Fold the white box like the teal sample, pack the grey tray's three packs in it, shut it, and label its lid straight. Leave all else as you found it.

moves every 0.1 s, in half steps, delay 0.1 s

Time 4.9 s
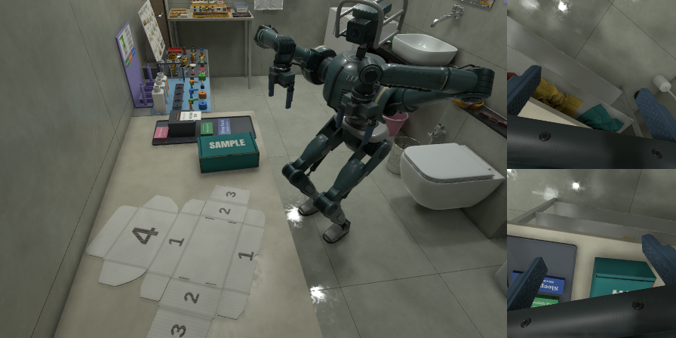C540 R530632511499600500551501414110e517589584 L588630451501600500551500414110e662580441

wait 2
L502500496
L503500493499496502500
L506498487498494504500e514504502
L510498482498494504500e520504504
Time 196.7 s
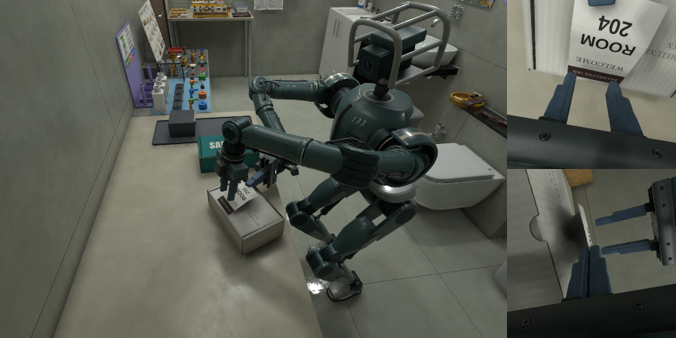C540 R500656409435500424500400501000e511621513 L485654397485598490553500415036e557595364

L502534501
L500536500e496508500
L500530500
L500522500
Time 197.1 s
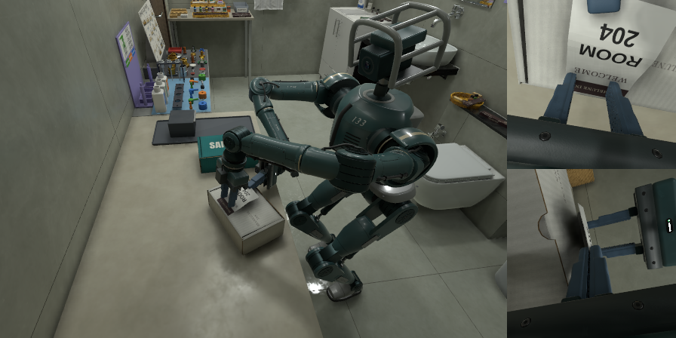C540 R500656409435500424500400501000e511621513 L485660397485598490553500415036e557597363

L502518501
hold
hold
R500496500499498502513 L498512499
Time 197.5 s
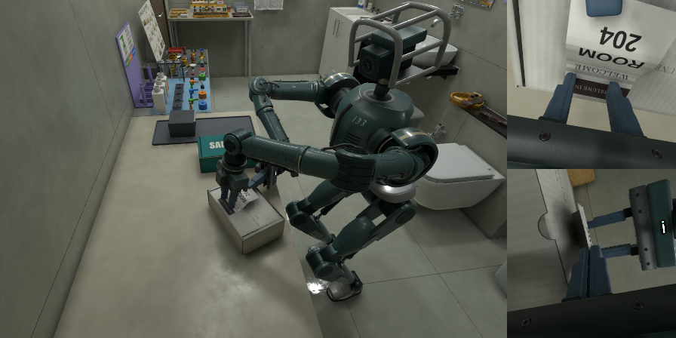C540 R500656409435500424500400500000e511621513 L485660397485598490553500415036e557597363

R500492500 L496510498
R502494501500500500500
R502498501
R512500507
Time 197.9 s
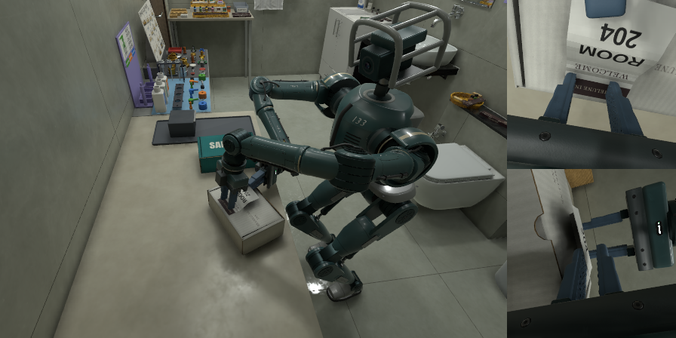C540 R501655409435500424500400500013e511620513 L485660397485598491553500415036e556597363

R522500514
R532502522
R535502526503500499500
R513502521510500491500
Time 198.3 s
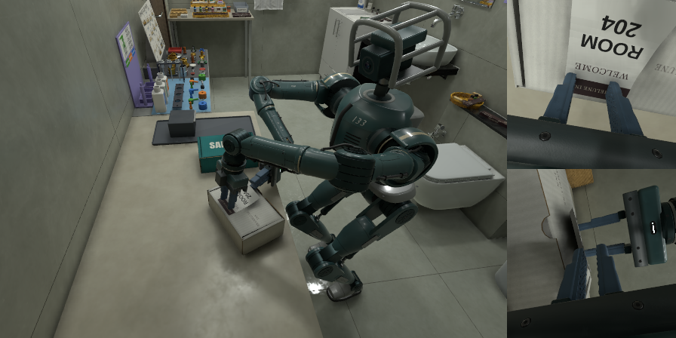C540 R506655413435500424500400500013e511620515 L485660397485598491553500415036e556597363

R484498513517500486500
R461496514527500477500
R452496516534500471500e519402532
R453496517532500470500e529390519
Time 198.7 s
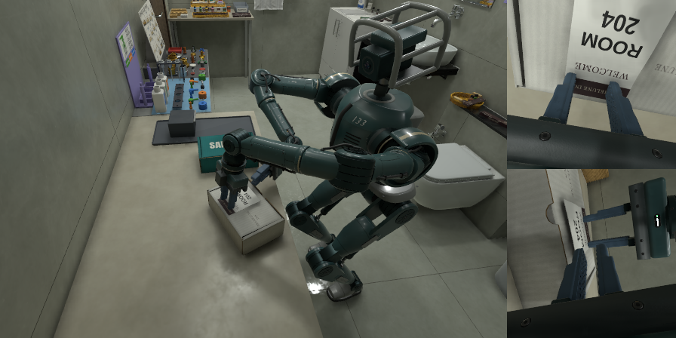C540 R501654417437524426485403481013e513606521 L485660397485598491553500415036e556597363

R461500516526500476500e529412508
R474512510516500483500
R485526504508500491500
R493532501
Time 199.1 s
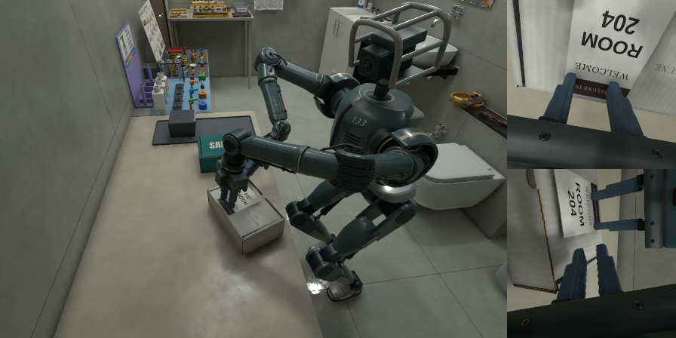C540 R495655419441541430473409469013e517595522 L485660397485598491553500415036e556597363

R498530499
R500518500
hold
hold
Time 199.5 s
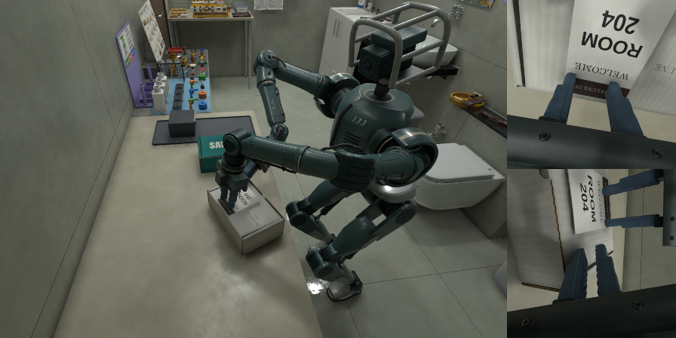C540 R495659419441541430474409469011e516598521 L485660397485598490553500415036e556597363

L505508504
L515508511
L525506517
L534506521
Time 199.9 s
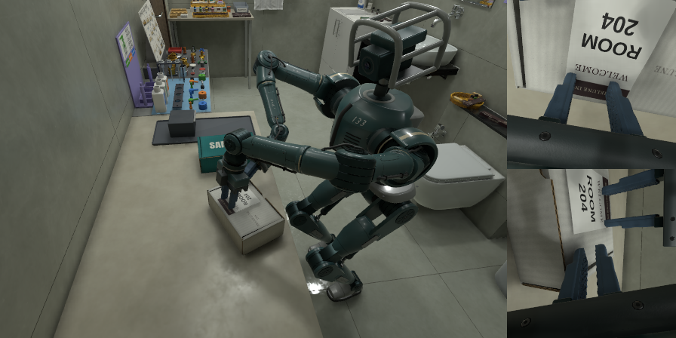C540 R495659419441541430474409469012e516598521 L487660398485598490553500415036e557596363

L536506522
L536504522
L534504521
L534504521
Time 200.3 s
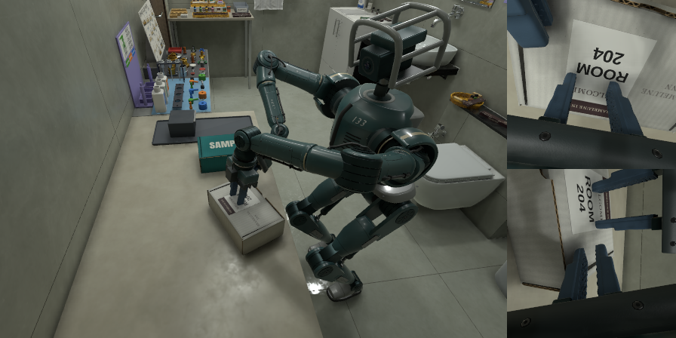C540 R495659419441541430474409469011e516598522 L494661403485598490553500415036e560594361

L534504521
L533504523
L532504521
L529504519
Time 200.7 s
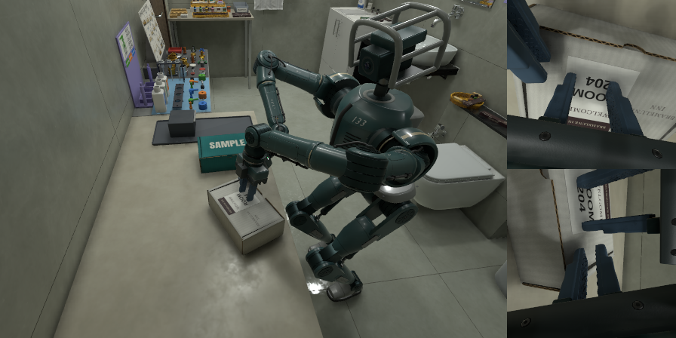C540 R495659419441541430474409469011e516598521 L502661408485598490553500415036e561593360

L520504513
L510502507
hold
hold
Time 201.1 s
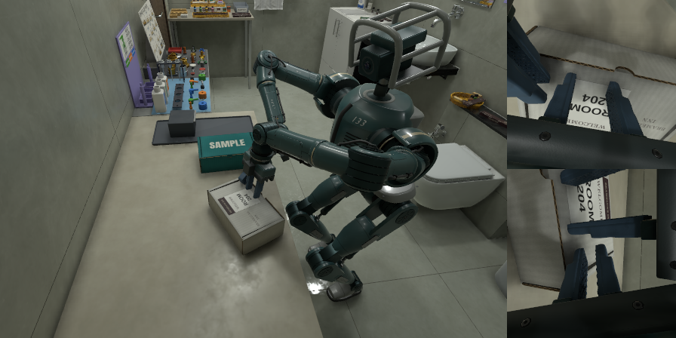C540 R495659419441541430474409469011e516598521 L505661410485598490553500415036e562593360

hold
L491504496
L482508490
L471510481
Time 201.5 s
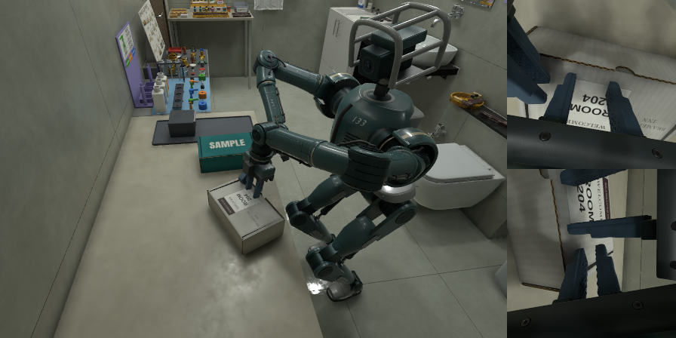C540 R495659419441541430474409469011e516598521 L504661409486599491553500415036e561593360

L459508474
L451508468
R502514501503500497500 L449508467
L450506465
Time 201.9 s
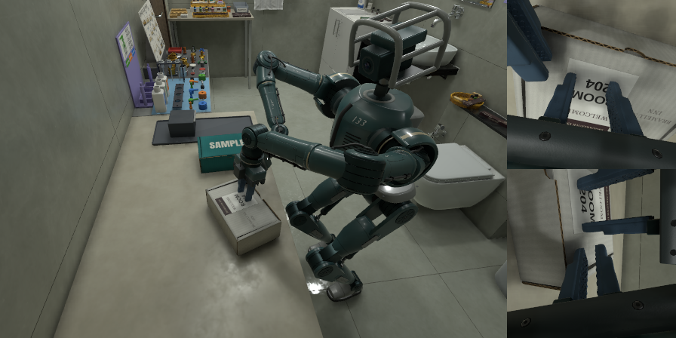C540 R494658419441540430474408469011e516598521 L495661403486599491552500415036e559595361

L452506466
L451506468
L451506468
L454506469
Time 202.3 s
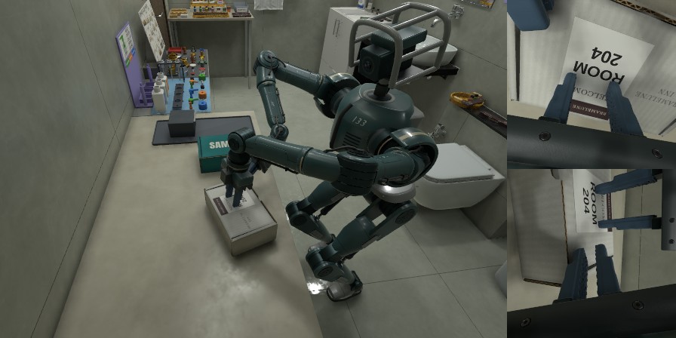C540 R495658419441540430474408469011e516598521 L486660397486599491553500415036e556598363

L459508474
L469508480
L483508488
hold
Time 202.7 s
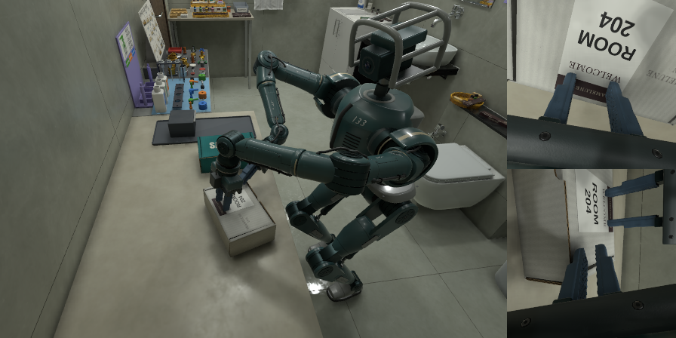C540 R494659419441540430474408469011e516598521 L481660395486599491552500415036e554600364

hold
hold
L496504498501504498500
L496504498500510496500
L494504499503512493500
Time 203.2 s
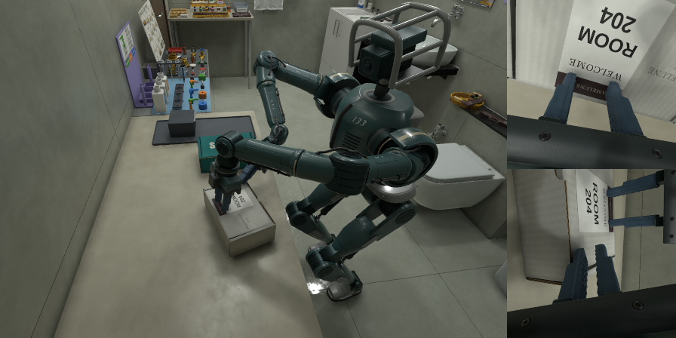C540 R494659419441540430474409469011e516598521 L481660395486599492551500414036e554600365

L490502498505512489500
L487504494506508487500
L485506495506504485500
L489514495505500489500
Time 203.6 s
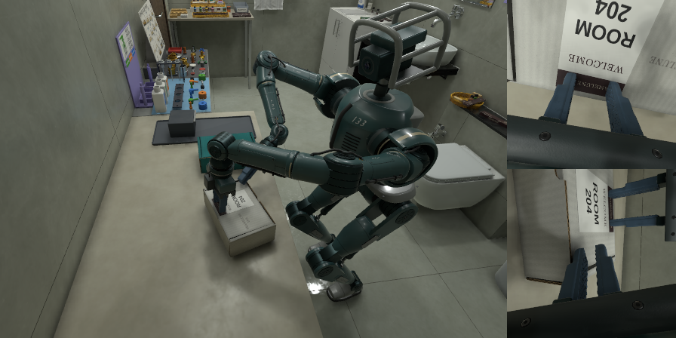C540 R494659419441540430474409469011e516598521 L479660394495600497544500410036e550604369

L493522497502498494500
hold
L494524498
hold
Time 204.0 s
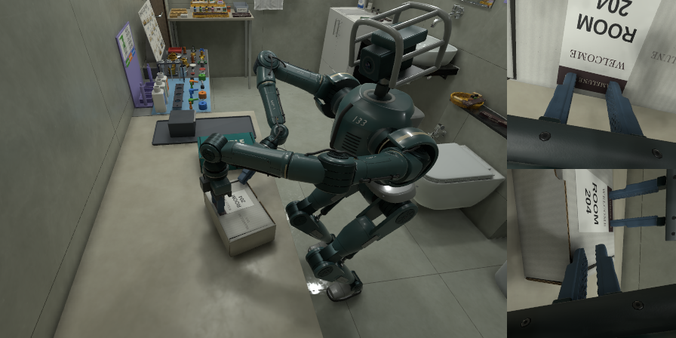C540 R495659419441540430474408469011e515598521 L478660394498600499545500410036e549605370

hold
R507496505 L492510494
R510476511502500496539 L488492488500500500514
R519448521 L483464479500500500500
R528424532e540424533 L480432476
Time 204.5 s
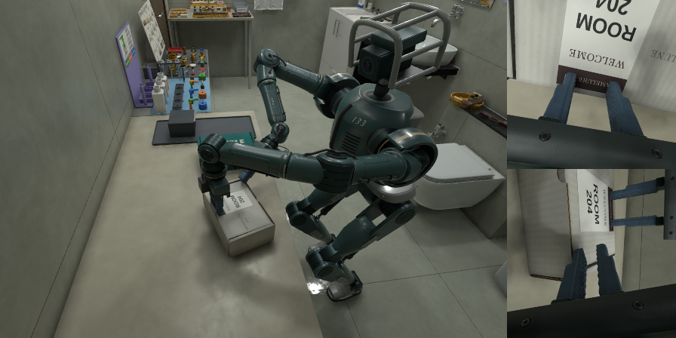C540 R496653421441541431473409469026e518593524 L476658391499600499544500410047e549604371

R537418540e556408537 L474422469
R537426545 L472430464
R531444535 L480448472
R520462524 L486466481
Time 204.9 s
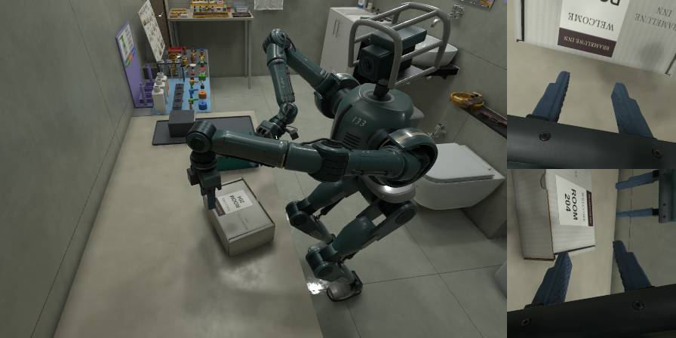C540 R503639429441541431473409469050e529577533 L471644385499600499544500410050e545601381

R509482510 L491484490
hold
hold
hold
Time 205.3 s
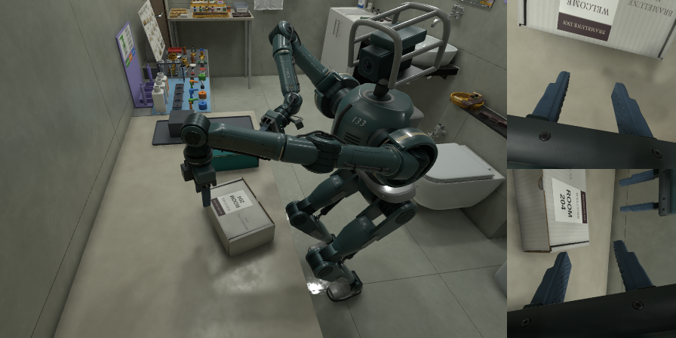C540 R505635431441542431473409468050e531575535 L470641384499600499544500410050e544602385

R500500500
hold
hold
hold
